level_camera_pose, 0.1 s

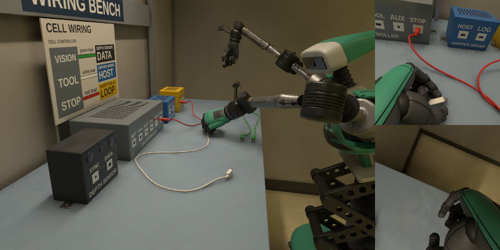R 198 151 1603, -46 67 -58, 17 71 69, 16, tips 17 25 107, 17 69 108, 7 44 74, -10 40 66, -21 39 59. L 96 357 1108, -5 73 69, 100 -1 8, 6, tips 16 -32 123, 15 -62 124, 6 -44 73, -10 -40 65, -22 -39 59. Base. Camera 370, 0 30 95, 100 0 0
R550538651454567442517571569016t500500500i500500500m500500500r500500500l500500500 L524589527495573569600499508006t500500500i500500500m500500500r500500500l500500500 B500500500

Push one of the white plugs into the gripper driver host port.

R550538651454567442517571569017i500499500m500500499r500499499 L524589526496577564600499507000t501488497i502511497m500500498r500500497l501499497
